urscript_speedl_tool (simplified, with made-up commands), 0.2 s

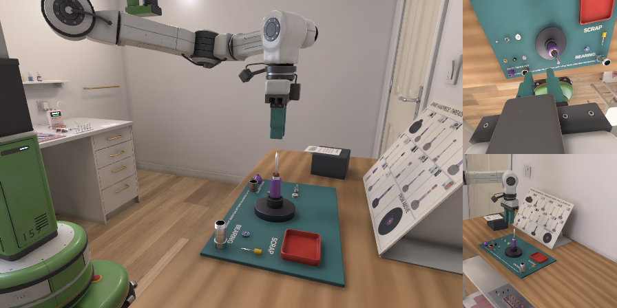R 111 139 627, 0 100 0, -32 0 -95, 24. Base. Camera 340, 0 29 96, 100 0 0

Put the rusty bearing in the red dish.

speedl(in_tool([0.023, 0.132, 0.027, 0.00, 0.00, 0.00]), a=5)
rq_move(189)
set_base([0.000, 0.000, 0.00])
